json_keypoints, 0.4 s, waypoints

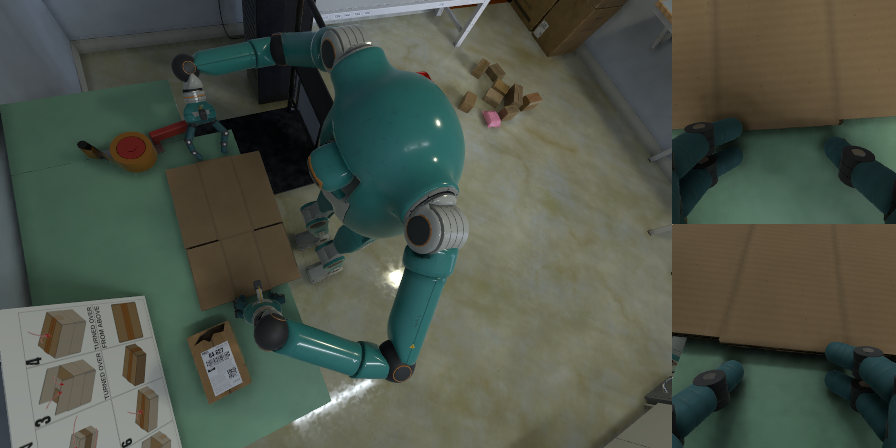R 392 -275 19, 2 73 -68, 99 7 11, 59, tips 0 -38 145, 12 38 146, -12 38 146. L 406 206 20, 1 -41 -91, -99 14 -8, 59, tips 0 38 145, 12 -38 147, -12 -38 146. Base. Camera 416 304 931, -31 -23 -92, -90 39 21
{"right": {"points": [389.4, -362.4, 101.3, 353.2, -277.6, 15.0, 431.3, -272.0, 23.7], "thumb": [0.0, -38.3, 145.2], "index": [11.5, 37.7, 146.4], "middle": [-11.5, 37.7, 146.4]}, "left": {"points": [404.4, 254.9, 129.1, 366.7, 211.3, 16.7, 444.6, 199.9, 22.7], "thumb": [0.0, 38.1, 145.1], "index": [11.5, -38.1, 146.6], "middle": [-11.5, -38.0, 146.5]}, "base": [0.0, 0.0, 0.000]}

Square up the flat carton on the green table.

{"right": {"points": [388.4, -347.7, 106.3, 352.8, -262.8, 19.4, 432.4, -257.3, 29.4], "thumb": [0.0, -40.2, 145.2], "index": [11.5, 37.5, 146.8], "middle": [-11.5, 37.5, 146.8]}, "left": {"points": [403.2, 240.9, 127.5, 365.1, 197.0, 14.9, 445.5, 185.5, 21.6], "thumb": [0.0, 40.3, 145.7], "index": [11.5, -38.4, 146.6], "middle": [-11.5, -38.3, 146.5]}, "base": [-0.2, 0.3, 0.000]}
